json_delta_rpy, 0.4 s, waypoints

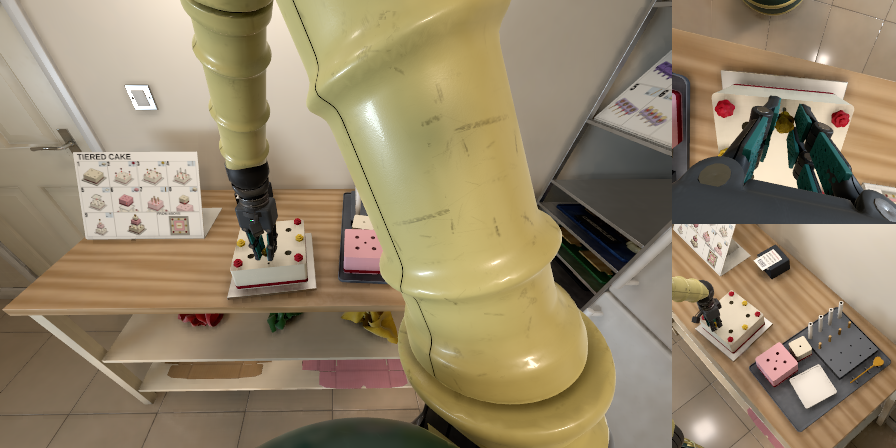R 620 -202 145, 0 0 -100, 66 75 1, 20. Base. Head -37 38. Camera 118 -52 616, 62 -48 -62, -61 -80 0

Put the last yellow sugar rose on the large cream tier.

{"arm": {"position": {"x": 0.8, "y": -0.1, "z": -26.7}, "rotation": {"roll": -0.1, "pitch": -0.1, "yaw": 0.0}, "grip": 0.09}, "head": {"pan": 0.1, "tilt": 0.0}}
